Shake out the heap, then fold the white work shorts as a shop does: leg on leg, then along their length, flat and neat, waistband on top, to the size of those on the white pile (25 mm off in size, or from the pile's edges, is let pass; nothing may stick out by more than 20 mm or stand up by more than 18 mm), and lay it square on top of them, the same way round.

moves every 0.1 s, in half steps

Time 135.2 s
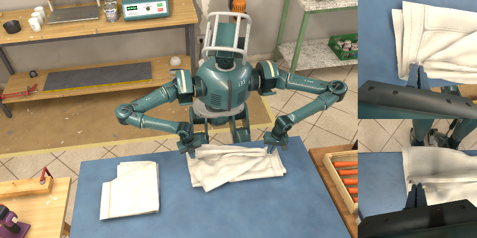C546 R500818484515599503595484528002e421757507 L598819486484599501402484510004e672748518

R499500498500500500513
hold
hold
hold
R501500502500500500515
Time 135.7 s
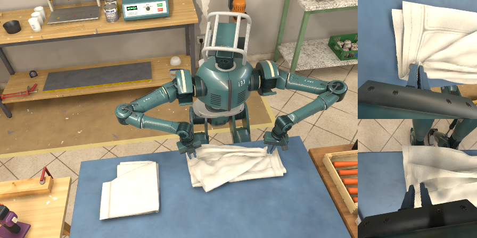C546 R500818484515599503595484528015e421757507 L598819486484599501402484510004e672748518

R501498502
R500494500500500500509
R500488500
R500484500500500500507
R501478497
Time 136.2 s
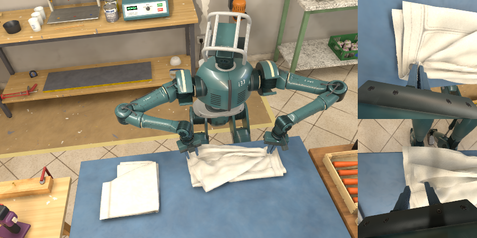C546 R500817484515599503595484528037e420756507 L598819486484599501402484510004e672748518

R501474494498502501500
R500476493495504503500
R500478488494508506500
R501480483493512507500
R503482479491512508503
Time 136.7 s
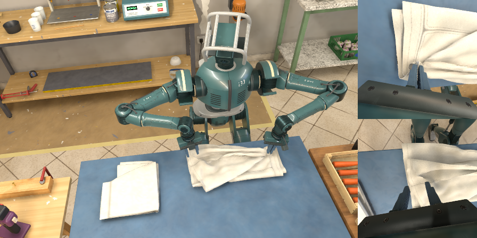C546 R500810481512599498597489523040e422754505 L598819486484599501402484510004e672748518

R504484476489512509500
R505484471488514508500
R507486470490514506500e516486473
R507488470493512507500e516488473
R505492475494508506500 L500500500
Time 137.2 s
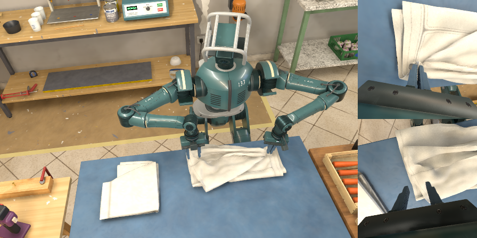C546 R502806474503599488599498512043e426752497 L598819486484599501402484510004e672748518

R503496486495506503500
R500500493
R501500497
hold
hold
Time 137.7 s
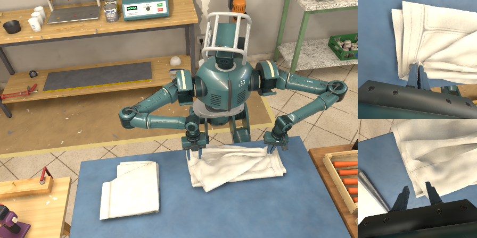C546 R502805472501599486600500509043e428752496 L598819486484599501402484510004e672748518

R501500497500502500500 L500500500500500500511
R500500493501506502500 L500500500500500500524
R501498487503512501500 L500498500
R501496480503516498500 L500494500500500500514
R501496476503520498500 L500480504
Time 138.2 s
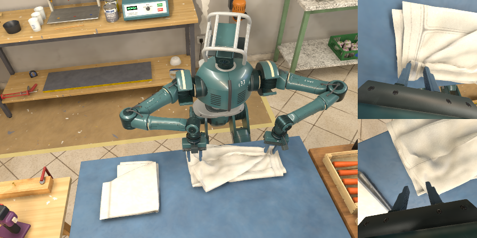C546 R502805468500599488600499499043e429752494 L598818486484599501402484510032e672748518

R503496475503520498503 L500464507500498500505
R503496475503522498500 L500458504501488497500
R502496473504522500500 L501458502502480496500
R502498473504522500500 L502464499502472496500
R503496475503522498500 L504470495502466496504
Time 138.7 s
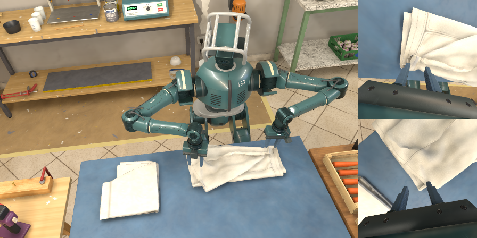C546 R503804461499600492598499478046e432752491 L599807487487599499401487492041e673744519

R503496475503522498500 L506474491503464493500
R502496473504522500500 L506478487503462493500e495478492
R502496473504522500500 L506482484503462493500
R504496473503522498503 L509482480504464495504
R504496473503522498500 L510484475504464495500
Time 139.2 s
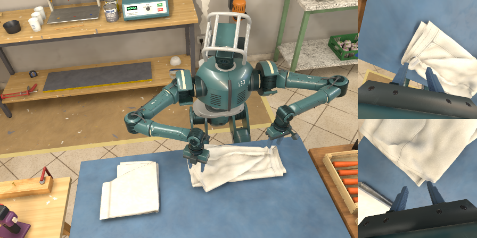C546 R504803454499600496591499458049e435751487 L601801482493600499410493458045e671740517

R502496473503522498500 L511488469501464494500
R502496473503522498500 L512492466501464494500
R503496475504522500500 L513492461503464493504
R504496476503520501500 L513494454503466493500
R502496477502518499500 L514496451501468494500
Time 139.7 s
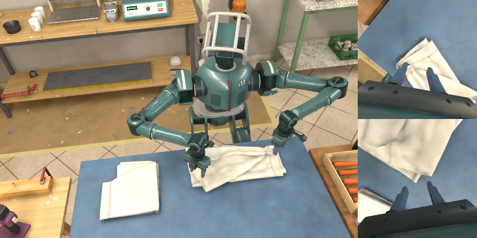C546 R505802447499600499580500441049e439751484 L604799472499600499428499430049e668738513

R501498483502512499500 L513500461501474497500
R501498490502508499500 L509500473501484497500
L503500486
R500500500 L500500496500498500500
hold
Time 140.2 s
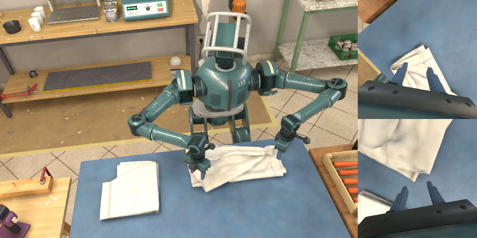C546 R505801445500600500577500436049e440751483 L606799467500600500436500423049e666738510

hold
B499500500
B491500500
R500500500 B477500500
L500498504 B461500500
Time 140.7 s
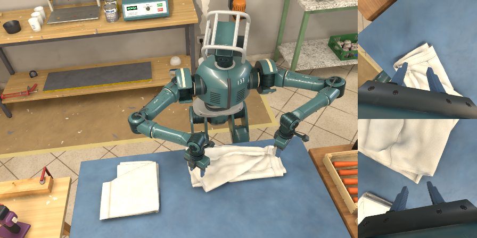C546 R504802451500600501577501436049e439751487 L605799473500600500436500423049e666738514

B450500500
B447500500
B450500500
B459500500
B473500500
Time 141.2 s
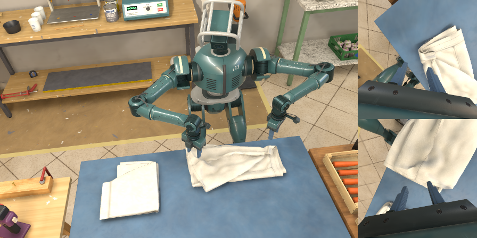C546 R502801477500600500577500436049e437751514 L603799499500600500436499423049e664738541

B489500500
hold
hold
hold
hold
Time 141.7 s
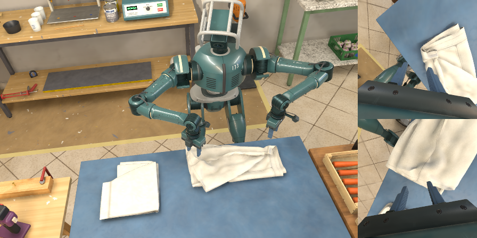C546 R502801478500600500577500436049e437751516 L603799500500600500436500423049e664738543

hold
hold
R500502500500502500500 L500500496502498499500
R500502500500504500500 L498500489504494500503
R501506497500506500500 L499500479508490497500
R501508497500508500500 L499500472509486496500
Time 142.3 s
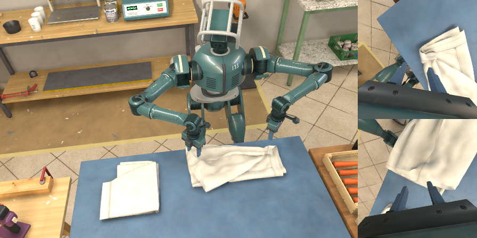C546 R502802478500600500576500434049e437752516 L603799498501600503440503420052e662738541

R501510497500512500500 L497502469512482497500
R501512497500514500500 L497502466514480496504
R501514497500514500500 L497504466516480495500
R501514497500512500500 L495504470517480496503
R501514497500512500500 L495504474517480496500
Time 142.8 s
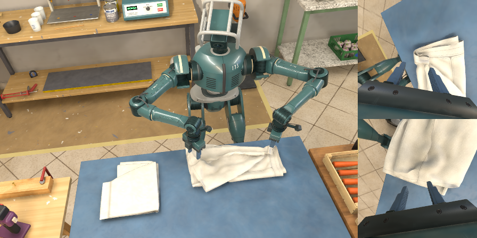C546 R502806477500600500566500425049e438753516 L602800488502598519457518411059e654738531

R500514500500514500500 L497506476516478495500
R500516500500514500500 L498508478516478495500
R501516497500514500500 L498506482516480495504
R501516497499514498500 L497506485516480495500
R500516500499514498500 L497508488516478495500
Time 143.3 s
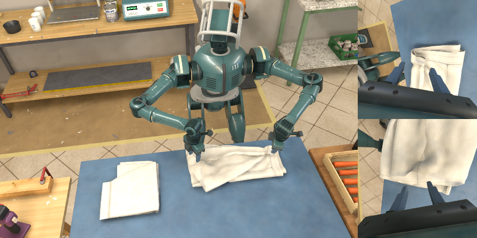C546 R502810477500600500556500417049e438755516 L601802483502594535477534409063e645740524

R500518500500514500500 L496510491516478495500
R502518499500512500500 L497510492516480495504
R502518499500512500500 L497512495516480495500
R500518500500510500500 L498512497514478496500
R500518500 L499512498514478496500
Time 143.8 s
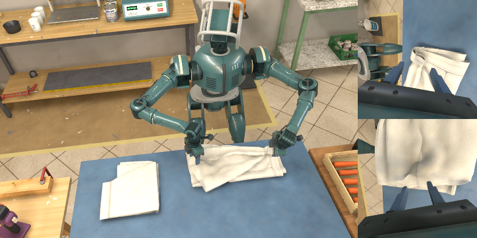C546 R502815477500600500547500412049e438757516 L600804482498588547495547412067e639743519

R500518500500502500500 L498514501514482496500
R500520500 L498520504509488496500
R500522500 L497530507504496500503
R500520500 L499534510
R500516500 L501532509
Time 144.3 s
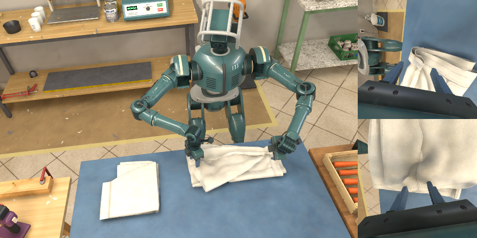C546 R502821477500600500546500411049e438760516 L600812483495584553504553416070e637748518

R500510500 L501524509
R500506500 L499516506
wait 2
L500500500
hold
L501500502500500500497
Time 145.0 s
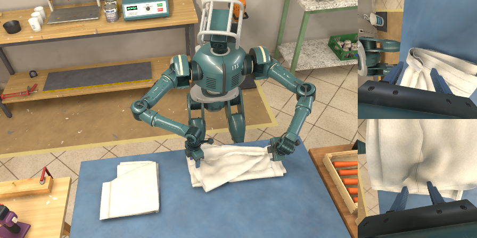C546 R502822477500600500546500411049e438760516 L600815484495585553504553415070e638749518

L501504509499500498497
L501506516499500498497
L501506521
L501506523500500500493
L502504525
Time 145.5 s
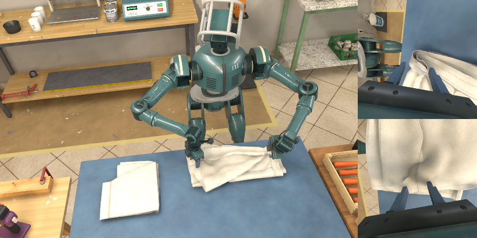C546 R502822477500600500546500411049e438760516 L600816489496585553505553415057e641749520

L501502523500500500489
L501502516
L503502508500500500486
L501502502
L502504499500500500485
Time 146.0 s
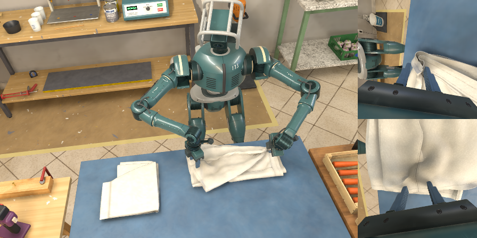C546 R502822477500600500546500411049e438760516 L600817492496585552505553415034e644749522

hold
L501502497500500500484
L500504496
L498506494501500502493
L500506493501500502495
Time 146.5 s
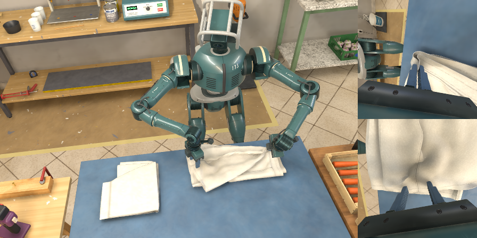C546 R502822477500600500546500411049e438760516 L600818491495585553504553415004e643750522

L501506490
hold
hold
hold
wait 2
R500502500
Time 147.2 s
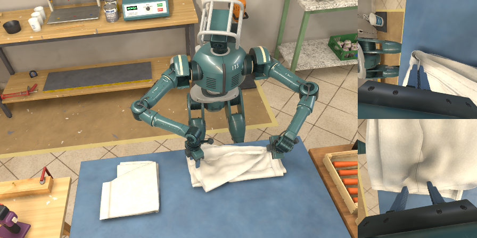C546 R502822477500600500546500411049e438760516 L601819490495585553504553415003e642750521

R500504500
R500506500
R500506500
R500506500
R500504500
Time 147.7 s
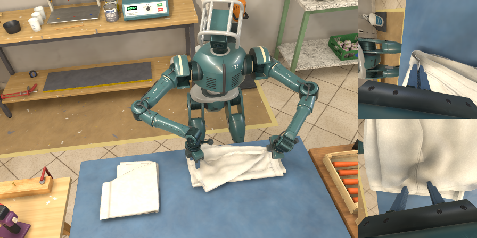C546 R502823477500600500546500411049e438761516 L601819490495585553504553415003e642750521

R500504500
R500506500
R500506500
R500506500
R500504500500500500494
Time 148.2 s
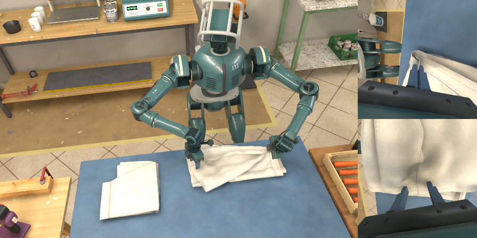C546 R502825477500600500546500411048e438761516 L601819490495585553504553415003e643750521

R500504500
R500506500
R500506500
R500504500500500500493
R500504500
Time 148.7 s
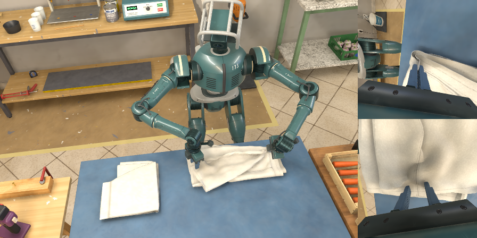C546 R502826477500600500546500411036e438762516 L601819490495585553504553415003e643750521

R500506500
hold
R500504500500500500494
hold
R500504500
hold
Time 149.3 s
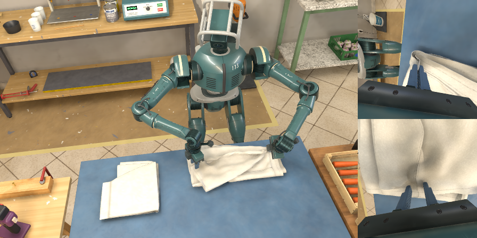C546 R502826477500600500546500411030e438762516 L601819490495585553504553415003e642750521

R500504500500500500493
hold
hold
R500506500
R500504500500500500494
hold
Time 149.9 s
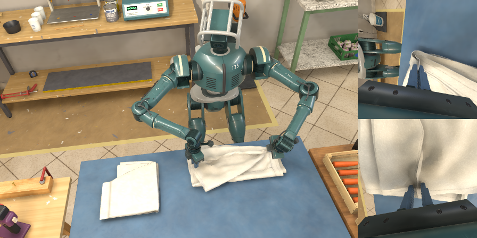C546 R502826477500600500546500411018e438762516 L601819490495585553504553415003e642750521

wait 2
R500506500500500500493
hold
R500504500
hold
R500504500500500500496
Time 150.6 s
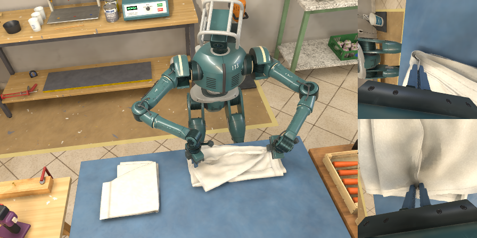C546 R503826477500600500546500411011e439762516 L601819490495585553504553415003e642750521

hold
hold
hold
R498506501500500500495
hold
R498504501
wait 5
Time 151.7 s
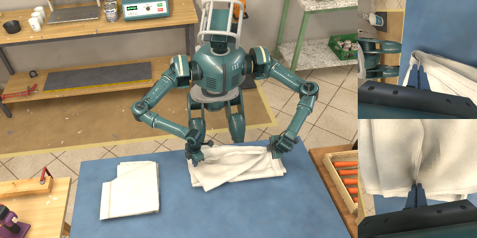C546 R503826477500600499546499411002e438762516 L601819490495585553504553415003e642750521

R497500499 L501498497497500499500
R497492499 L501492497
R499480498500502500500 L501484494494500499500
R500466500497504499500 L500478493492500498500
R500454500496504500500 L501470487488500500500
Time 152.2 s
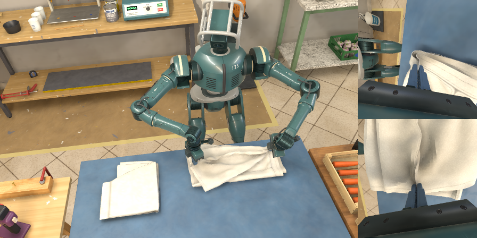C546 R502822476500600499545499411002e438761517 L601816489496587549505549413003e644748522

R499448498496506500500 L502464485486500500500e506468506
R500444496496506498500 L503464482485500498500e507470507
R498444494496506498500 L503464479486500497500e508478509
R500444493497504499500 L505466478487500499500e504478507
R500446493496504500500 L505468478486500500500
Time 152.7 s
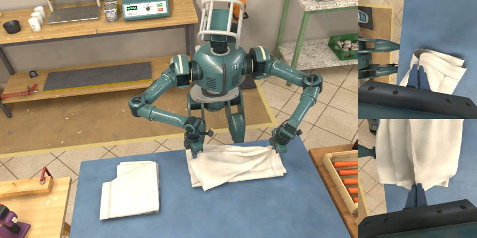C546 R502806475501600494540494409002e437755517 L602805483497593536505536407003e645741524

R500448493494506499500 L504470476486500500500
R500448493494506499500 L504468473485500498500
R502450489496506498500 L505470471485500498500
R502448485496506498500 L504470469485500498500
R501448476494506499500 L504470466485500498500
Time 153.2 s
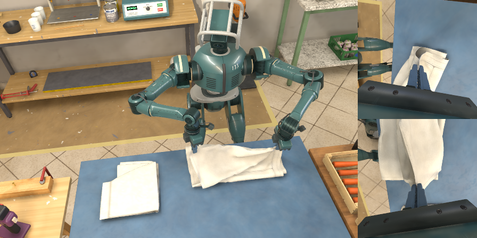C546 R503791472502599490535489407002e437750516 L603797475498598522506522403003e646736525

R501448471494508499500 L505470463485500498500
R502450466494506499500 L507476462485500498500
R502452463493506500500 L506480461483500499500
R503456460493506500500 L506484461483500499500
R503462460494506499500 L506488461485500498500
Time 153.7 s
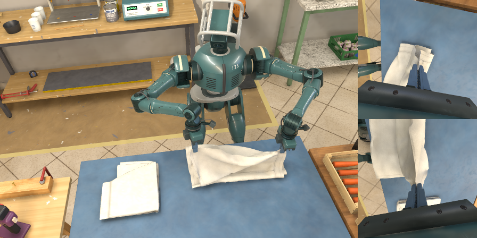C546 R503778461502599484529484406002e442744513 L605791465499600507506507400003e644733525

R502466458494506499500 L505490459487500499500
R502470456494506499500 L505492459487500499500
R503472453493506497500 L505496459486500500500
R504476450492508498500 L506496458486500500500
R505478449493508500500 L505496456487500499500
